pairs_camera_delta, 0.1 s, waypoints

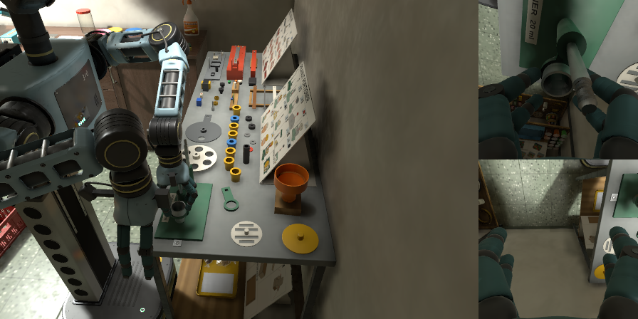R -163 142 585, 0 77 64, 6 -64 77, 112, tips 19 -66 131, 19 66 131, -19 66 131, -19 -66 131. L -169 121 892, 3 85 52, 98 -13 15, 37, tips 19 27 131, 19 -27 131, -19 -27 131, -19 27 131. Base. Camera 1631, 0 -77 -64

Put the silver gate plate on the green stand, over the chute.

R: position x=+0 y=-1 z=+0 rotation rx=-0.2 ry=-0.3 rz=-0.1 thumb thumb_x=+0 thumb_y=+0 thumb_z=+0 index index_x=+0 index_y=+0 index_z=+0 middle middle_x=+0 middle_y=+0 middle_z=+0 ring ring_x=+0 ring_y=+0 ring_z=+0 | L: position x=+0 y=-49 z=-26 rotation rx=+0.1 ry=+0.0 rz=+0.0 grip=-1 thumb thumb_x=+0 thumb_y=-1 thumb_z=+0 index index_x=+0 index_y=+0 index_z=+0 middle middle_x=+0 middle_y=+0 middle_z=+0 ring ring_x=+0 ring_y=-1 ring_z=+0 | base forward=+0 left=-1 turn_left=+0.0
